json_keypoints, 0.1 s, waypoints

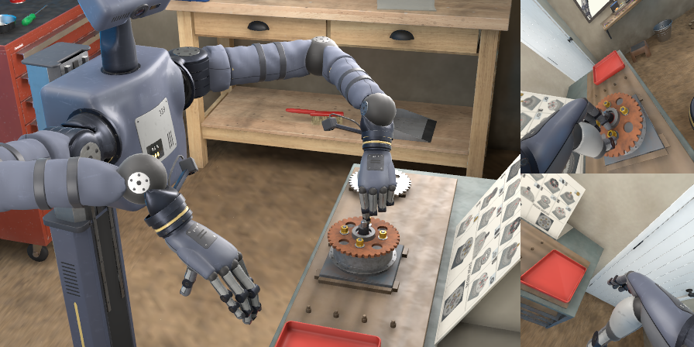R 468 -396 1106, 0 0 -100, 100 0 0, 96, tips 15 -12 123, 21 106 124, 4 106 125, -13 107 122, -28 104 102. L 542 118 974, 0 0 -100, -28 96 0, 5, tips 15 -33 125, 15 -62 125, 7 -43 74, -10 -40 66, -22 -39 59. Base. Camera 939 -1207 1826, -38 79 -48, 91 42 -4
{"right": {"points": [467.9, -396.4, 1225.9, 409.9, -396.3, 1105.9, 525.9, -396.3, 1105.9], "thumb": [14.9, -12.0, 123.1], "index": [21.1, 105.6, 124.2], "middle": [3.9, 106.3, 125.3], "ring": [-12.6, 106.7, 121.6], "little": [-28.2, 104.4, 102.2]}, "left": {"points": [541.5, 118.7, 1093.9, 538.1, 129.9, 973.8, 545.1, 106.3, 973.9], "thumb": [15.0, -33.0, 124.7], "index": [15.3, -62.1, 125.5], "middle": [6.6, -43.1, 73.7], "ring": [-10.0, -39.9, 65.9], "little": [-21.7, -38.6, 59.1]}, "base": [0.0, 0.0, 0.000]}

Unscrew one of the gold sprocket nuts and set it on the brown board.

{"right": {"points": [468.3, -396.6, 1225.4, 410.2, -396.5, 1105.5, 526.2, -396.4, 1105.3]}, "left": {"points": [541.3, 119.1, 1090.7, 534.9, 129.1, 970.7, 548.1, 109.3, 970.7], "thumb": [15.2, -31.7, 124.2], "index": [16.2, -56.0, 125.5], "middle": [6.6, -43.1, 73.9], "ring": [-10.0, -39.8, 65.9], "little": [-20.6, -38.1, 57.7]}, "base": [-0.2, 0.0, 0.001]}
